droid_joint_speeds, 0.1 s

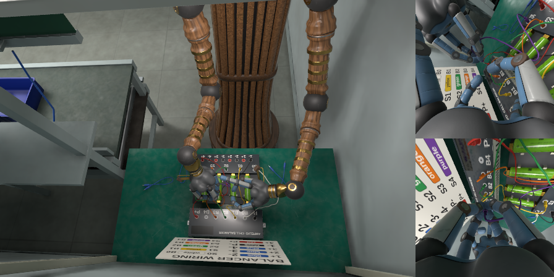R joints -36 13 44 104 13 -91 -138, 715 -173 251, 41 31 -85, -65 76 -4, 5, tips 0 -11 180, 13 -1 180, -3 14 181, -13 1 180. L joints 22 27 -44 69 85 -71 -10, 706 -83 260, 1 -93 -38, -96 10 -27, 22, tips 0 21 163, 146 0 157, 0 -21 163, -145 0 159. Torso joints 622. Base. Camera 934 -63 1466, -39 -11 -92, -4 99 -10

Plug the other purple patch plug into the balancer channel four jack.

[0.46, 0.61, -0.22, -0.71, -0.55, -0.45, -0.56, 1.00, 0.000, 0.000, 0.000, 0.000, 0.000, 0.000, 0.000, -0.010, -0.001, 0.000, 0.000, 0.000, 0.25, -0.26, -0.08, 0.47, -0.67, 0.15, 0.86, 0.89, 0.000, 0.000, 0.000, 0.000, 0.000, 0.000, 0.000, 0.000, 0.000, 0.000, 0.000, 0.000, -0.001, 0.000, 0.000, 0.00]
